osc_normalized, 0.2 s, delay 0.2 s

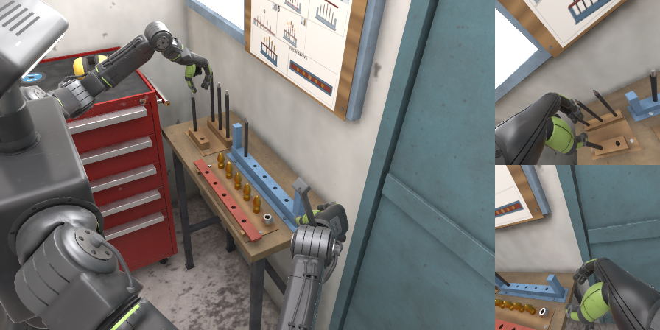R 522 -130 185, 8 76 -64, 99 -10 1, 46, tips 15 16 124, 24 77 125, 6 77 125, -10 40 66, -21 39 59. L 529 490 220, 6 1 -100, -98 -20 -6, 25, tips 15 -27 124, 24 -66 125, 6 -67 125, -10 -40 66, -21 -39 60. Base. Camera 78 -614 818, 39 69 -61, 87 -49 1

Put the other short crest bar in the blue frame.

[0.000, 0.000, 0.000, 0.000, 0.000, 0.000, 0.05, 0.000, 0.000, 0.000, 0.000, 0.000, 0.000, 0.000, 0.000, 0.000, 0.000, 0.000, 0.000, 0.000, 0.000, 0.000, -0.008, 0.032, -0.002, 0.000, 0.000, 0.000, 0.49, 0.000, 0.000, 0.000, 0.000, 0.000, 0.000, 0.000, 0.000, 0.000, 0.000, 0.000, 0.000, 0.000, 0.000, 0.000, 0.000, 0.000, 0.000]
